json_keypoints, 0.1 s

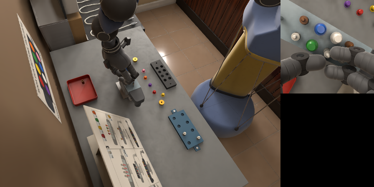R 588 -709 137, -9 15 -98, 32 94 11, 1, tips 0 -14 158, 15 13 161, -15 6 158. Base. Camera 992 -527 769, -49 -12 -86, -34 94 6
{"arm": {"points": [599.0, -726.4, 255.5, 584.6, -718.7, 136.2, 591.3, -699.1, 138.5], "thumb": [0.0, -13.6, 158.5], "index": [15.2, 13.0, 160.6], "middle": [-15.2, 6.5, 158.2]}, "base": [0.0, 0.0, 0.000]}

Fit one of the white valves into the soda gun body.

{"arm": {"points": [599.1, -726.7, 252.8, 584.9, -718.6, 133.5, 591.3, -699.8, 135.7], "thumb": [0.0, -9.5, 155.9], "index": [15.2, 7.7, 157.6], "middle": [-15.2, 6.4, 158.2]}, "base": [-0.1, 0.1, 0.000]}
